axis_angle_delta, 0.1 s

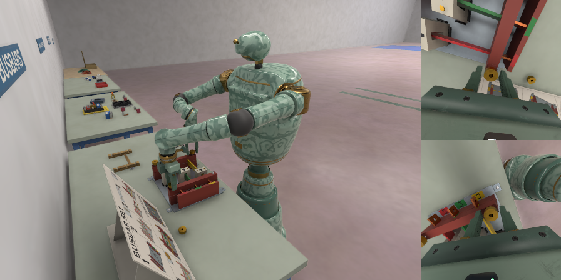R 360 -121 953, 0 0 -100, -99 17 0, 39. L 557 98 953, 0 0 -100, -9 100 0, 38. Base. Camera 785 874 1532, -43 -79 -43, -88 48 -2

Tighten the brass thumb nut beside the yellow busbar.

right position: -0.1 0.0 0.1; rotation: 0.00 0.02 1.00 1.5
left position: -0.1 0.0 0.0; rotation: 0.00 0.01 1.00 2.0
base: 0.0 0.0 0.0
